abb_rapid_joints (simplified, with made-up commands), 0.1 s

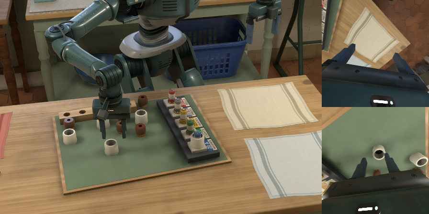R joints 63 75 -62 81 -97 90 39, 443 -519 901, 0 0 -100, -56 -83 0, 51. L joints 108 23 -91 87 -74 97 -116, 475 75 1072, 0 0 -100, 0 100 0, 110. Torso joints 372. Base. Camera 1544 -1116 1849, -67 48 -56, 59 81 -2
T_ROB_R: MoveAbsJ [62.8,74.5,-62.3,81.0,-97.2,90.3,38.9], v10, fine, tool0;
T_ROB_R: g_MoveTo 51.4;
T_ROB_L: MoveAbsJ [107.9,23.4,-90.7,86.7,-73.9,97.2,-115.8], v10, fine, tool0;
T_ROB_L: g_MoveTo 110.0;
Set_torso [372.4];
Set_base [0.0,0.0,0.0];

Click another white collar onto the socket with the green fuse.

T_ROB_R: MoveAbsJ [61.3,75.9,-62.7,80.8,-96.6,88.5,37.5], v150, fine, tool0;
Set_base [-0.2,0.0,0.0];
